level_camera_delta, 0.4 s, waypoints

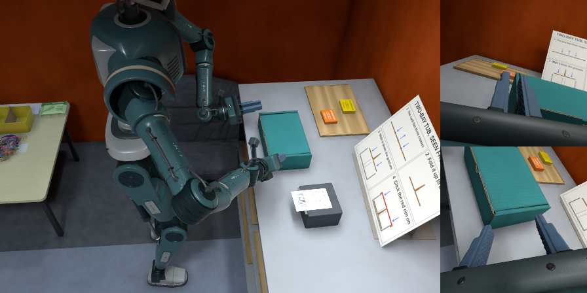R 178 1060 899, 48 52 71, 81 -58 -12, 62. L 145 1069 1181, 98 -14 15, 14 -5 -99, 13. Base. Camera 1972, 0 74 67, 100 0 0

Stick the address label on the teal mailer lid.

R507502452481517477488 L500500500499500500500 B500500500
